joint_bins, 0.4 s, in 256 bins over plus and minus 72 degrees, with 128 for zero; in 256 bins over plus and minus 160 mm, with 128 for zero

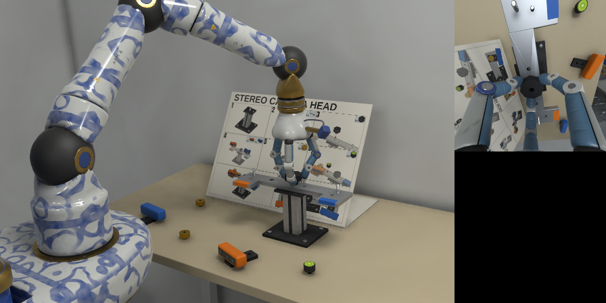R joints -8 41 -46 94 34 60 171, 515 -202 146, 1 0 -100, -76 65 -1, 32, tips 0 -23 146, 24 11 147, -20 13 146. Torso joints 536. Base. Camera -533 -855 603, 74 60 -30, 61 -79 -7

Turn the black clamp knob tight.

128 128 128 128 128 128 128 61 127 118 132 145 134 135 115 136 134 128 128 128 128
